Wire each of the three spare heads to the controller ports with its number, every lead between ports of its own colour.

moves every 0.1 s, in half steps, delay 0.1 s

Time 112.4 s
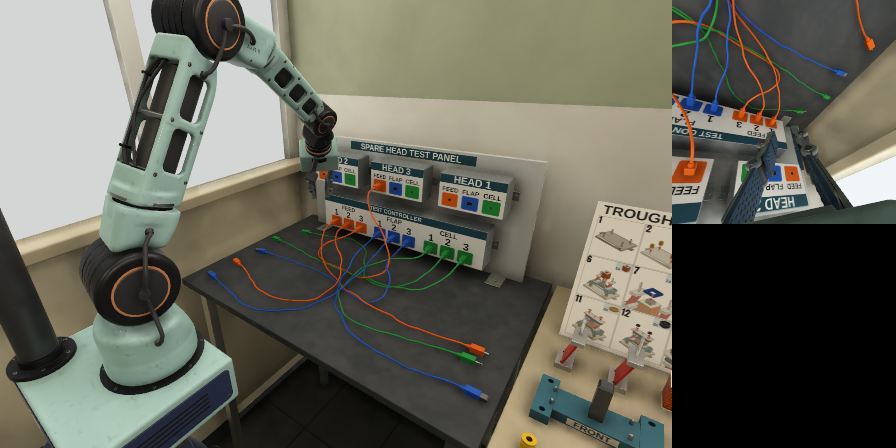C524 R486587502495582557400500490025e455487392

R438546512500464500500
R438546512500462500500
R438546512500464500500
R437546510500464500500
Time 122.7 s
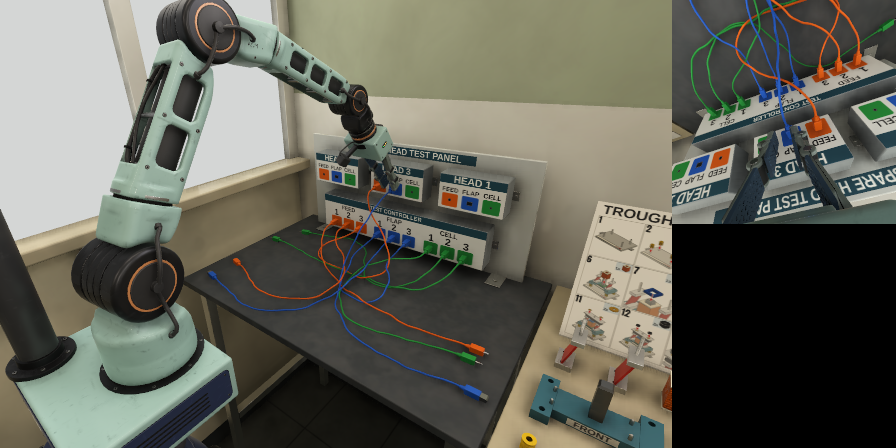C524 R534576490541581541430499571023e451489401

R509492410498536501500
R523516409498536501500
R530534414498536501500
R534544419498538501500
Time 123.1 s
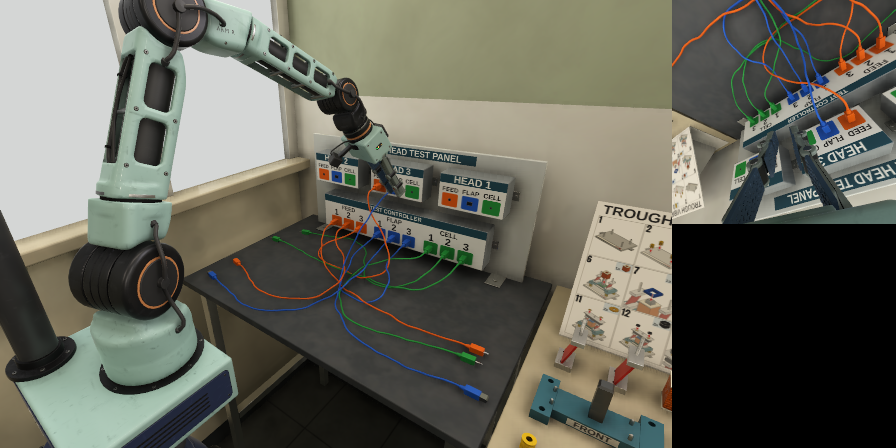C524 R537575470550582529451499587023e442484395

R535548421498536501500
R535548421498536501500
R537548420498536501500
R536548423500536500500
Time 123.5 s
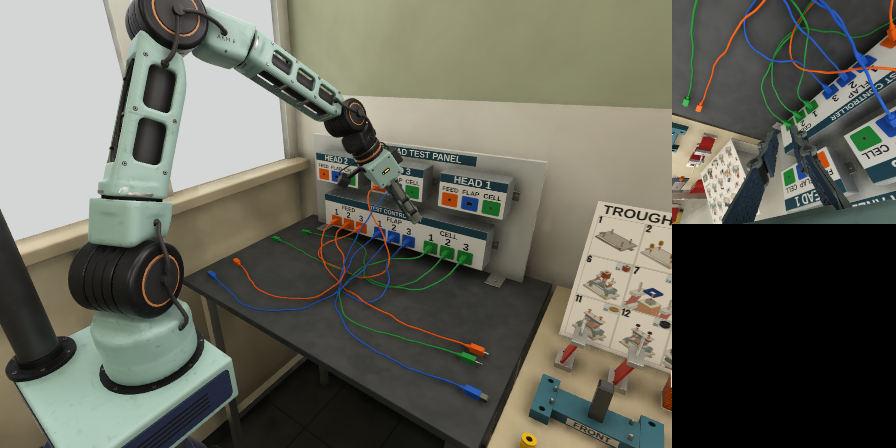C524 R544586453555582514477499597023e441486399

R535550421499536498500
R533548422497536499500
R533548422498536501500
R536546423500536500500
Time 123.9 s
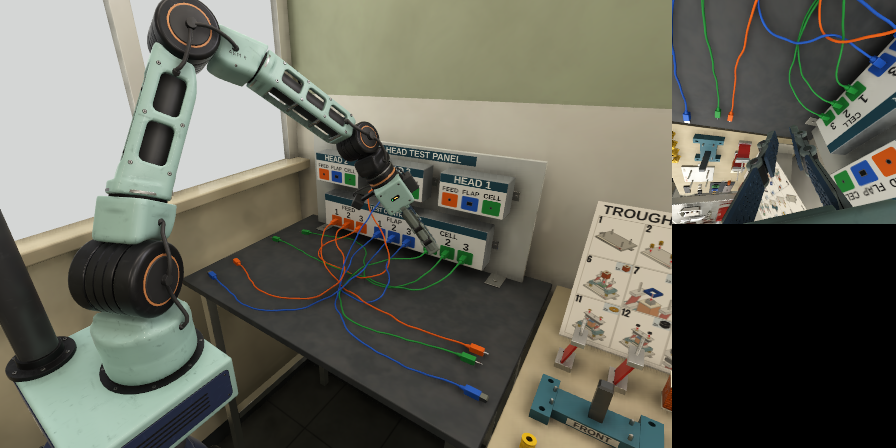C524 R552597435557582498504500600023e443491407

R535546421500536500500
R534548424498534501500
R535548421498534501500
R534550424500536500500
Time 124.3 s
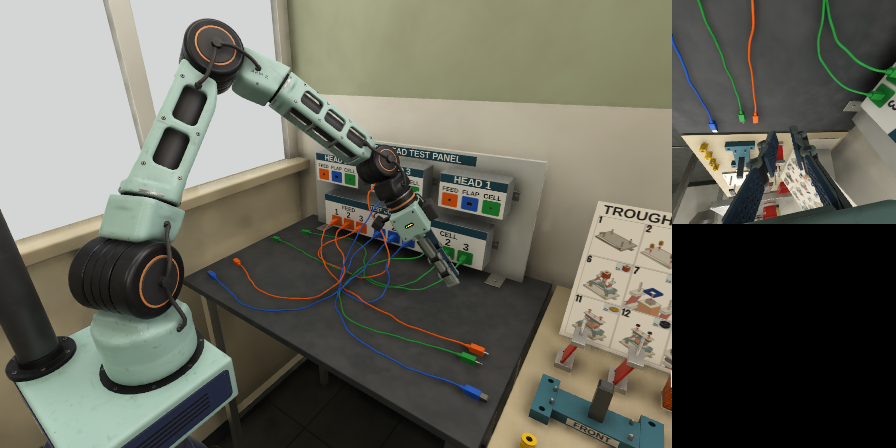C524 R560607418554582483531500595023e450498415

R532552424500536500500
R527552438500532500500
R520552453499526498500
R511546470499518498500
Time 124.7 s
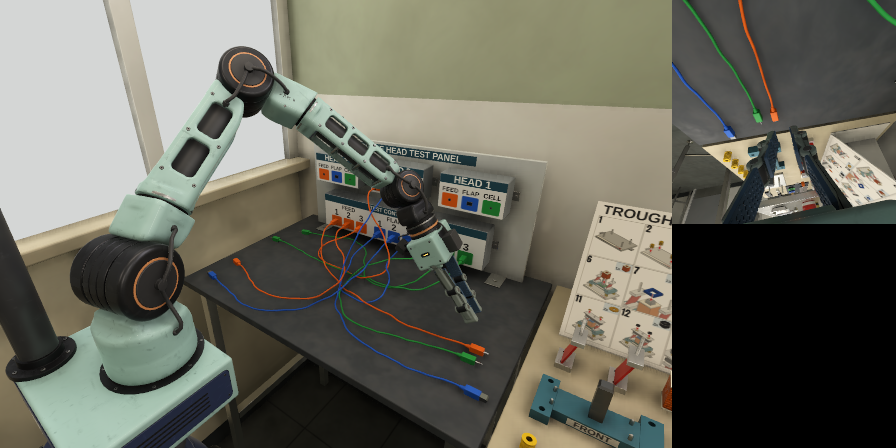C524 R566619403548582470554500584023e460508421

R506534483500512500500
R503520492
hold
R498500501500500500500
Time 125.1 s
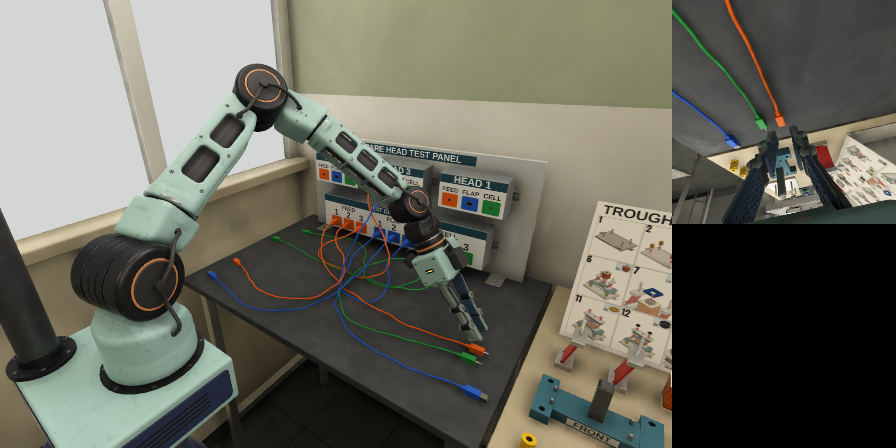C524 R568625400545582466560500580023e465515425

hold
R500500500
R500510500
R499526498
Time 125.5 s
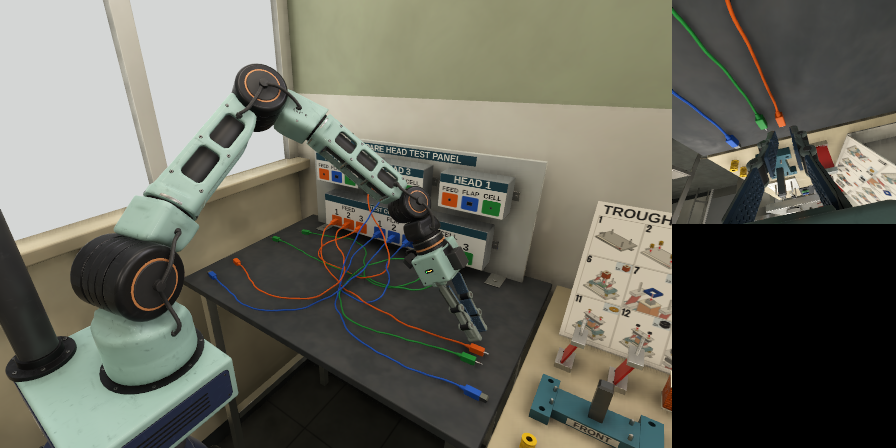C524 R568625400545582466560500580023e465515425

R501536497
R501536497499500498500
R500528500
R498520501
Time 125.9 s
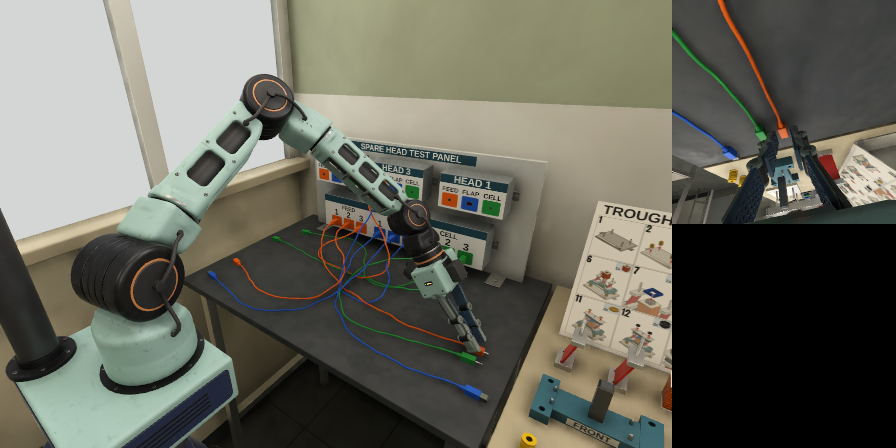C524 R568633399546582465560500580023e467519427

R500512500
R499504498500500500477
hold
R500506500
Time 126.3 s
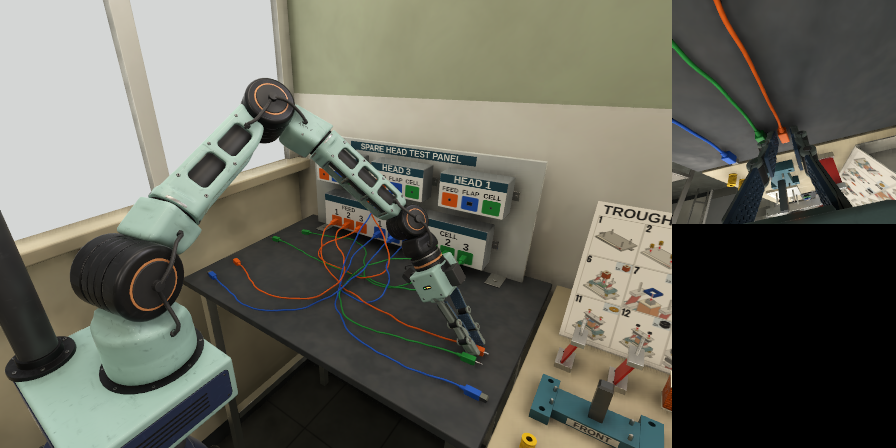C524 R568634399546582465560500580022e467521428

R500506500
hold
hold
hold
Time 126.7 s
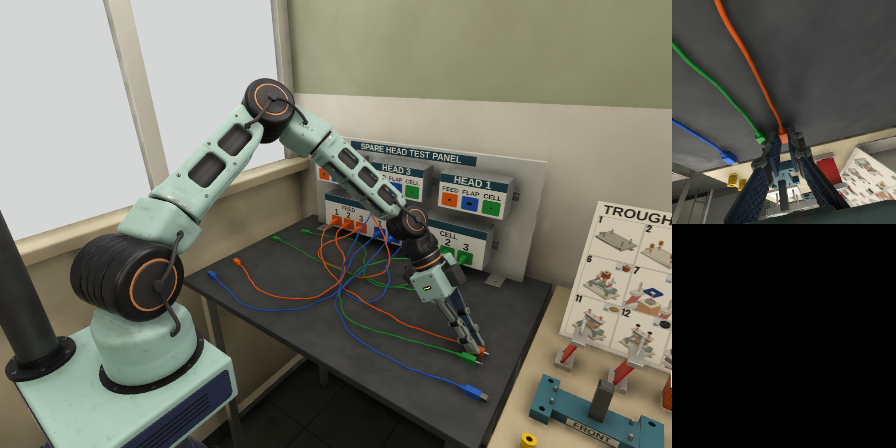C524 R568634399546582465560500580013e467521428

hold
R501484502501494502500
R500460504501486502500
R500436506500476500500
R499426509500468500500
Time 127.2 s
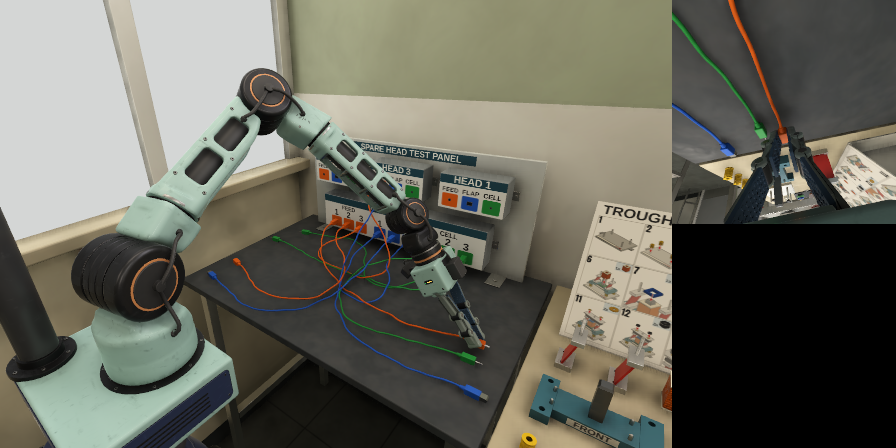C524 R568628400548582469554500584013e466517425

R497426519500464500500
R495432530500464500500
R494438543500466500500
R492446555500466500500
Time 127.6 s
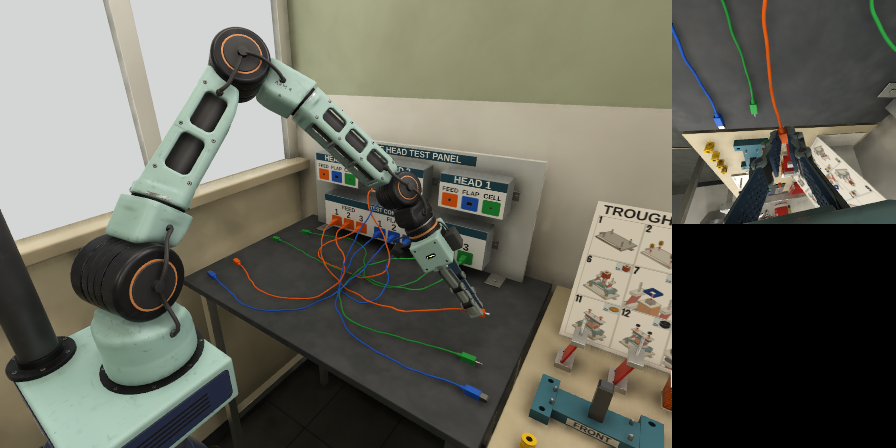C524 R567613405555582483530500596013e461501414

R489452558500464500500
R488454561500464500500
R488454561500464500500
R489454565500464500500
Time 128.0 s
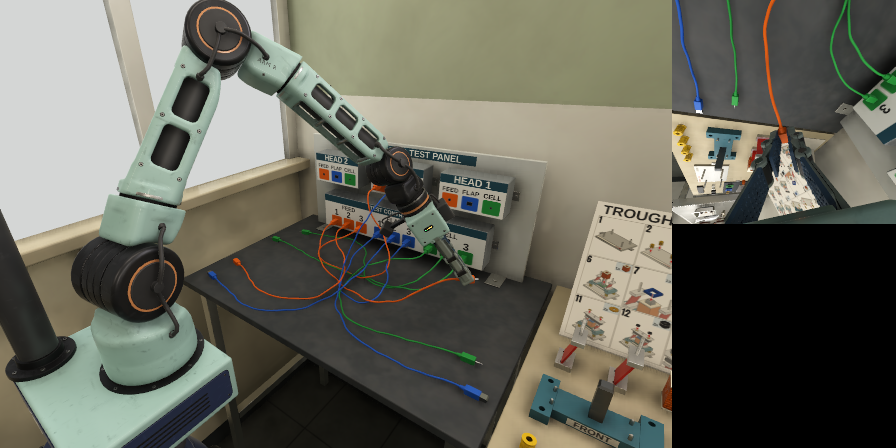C524 R564602418558582498503500600013e456492404

R489454563502464499500
R488456561503464501500
R489454563501464502500
R489454563500466500500
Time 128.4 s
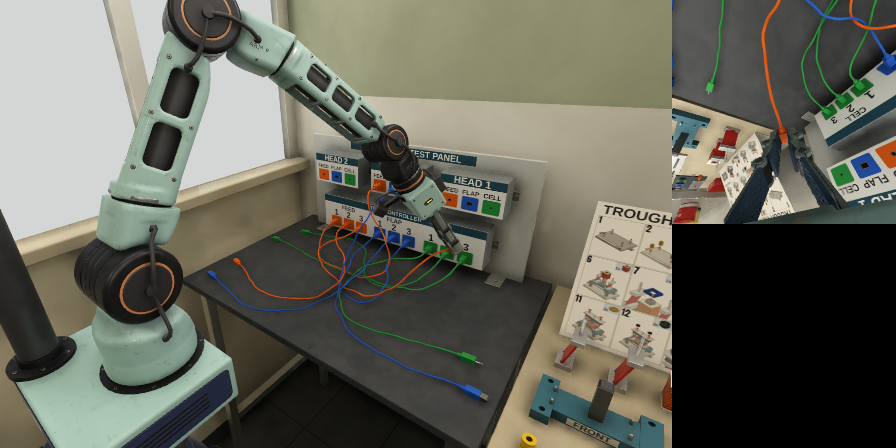C524 R562592431556582514476500597013e455487393

R489456563502466499500
R491454564502464499500
R494460565501464502500
R499468567501464502500
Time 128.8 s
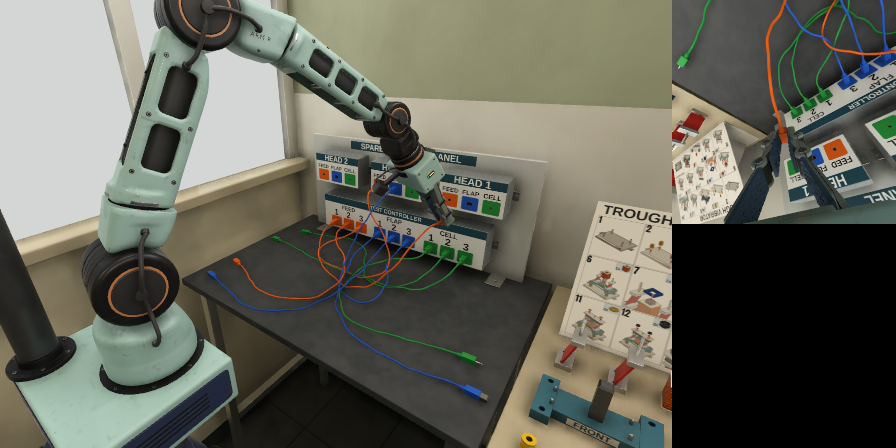C524 R560582445550582528451500587013e457485385

R509484570502464499500
R516500571502464499500
R520514561502470499500
R521518546502476499500
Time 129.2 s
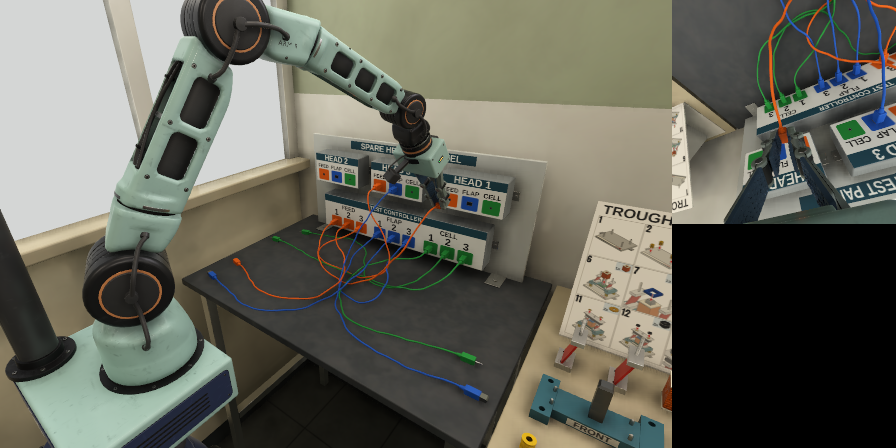C524 R562579461541582540430500571013e465488384

R517516532502484499500
R513512523502490499500
R507508512
hold
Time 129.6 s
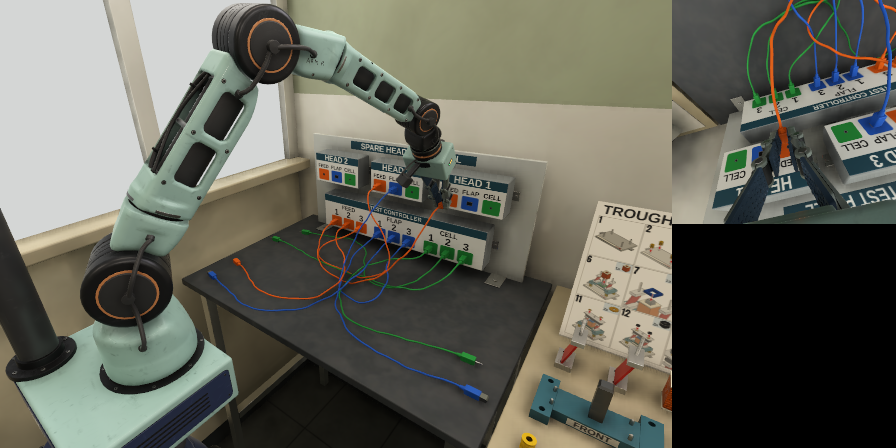C524 R565583467536582545422500563013e474494386

hold
hold
hold
R505498507498500501500
R509496511
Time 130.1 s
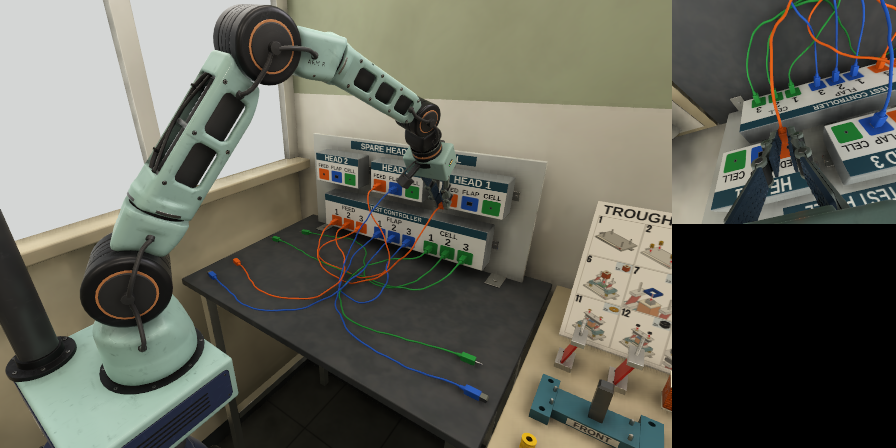C524 R565583467536581545422500563013e475494386

R509498511
R507498508
R508500510
R510500513
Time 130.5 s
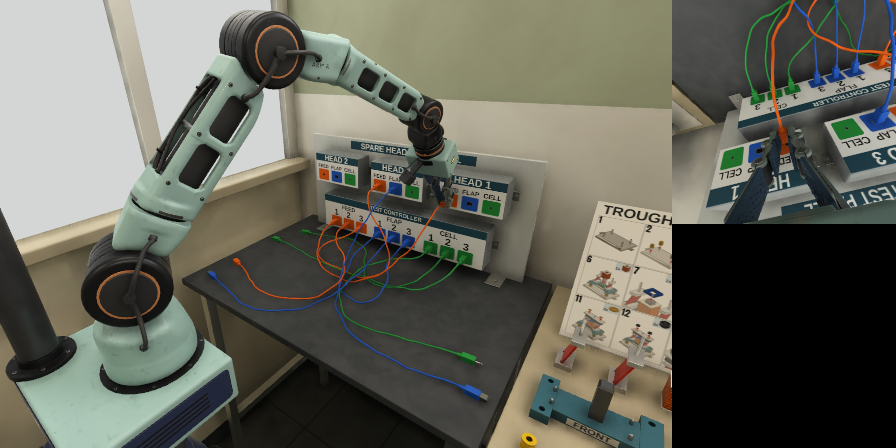C524 R567582470536582545422500563013e476496388

R510500513
R512500513
R516500517
R518502523
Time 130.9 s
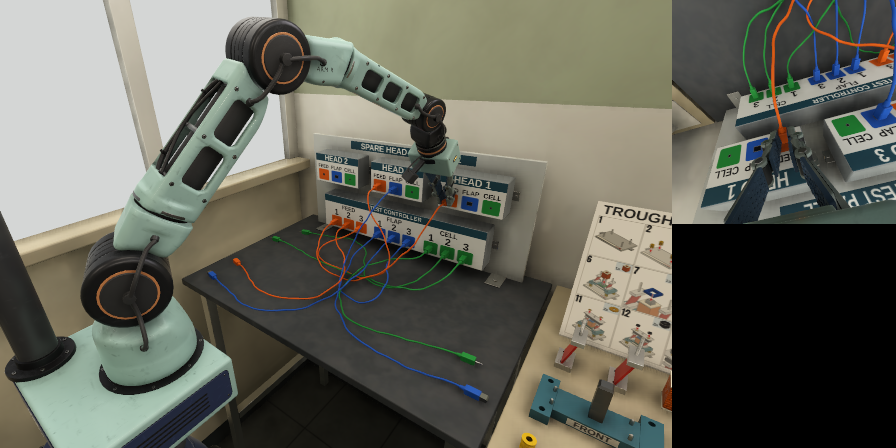C524 R569582472535582544422500563013e478498390

R516502519
hold
R507502508
R499502498
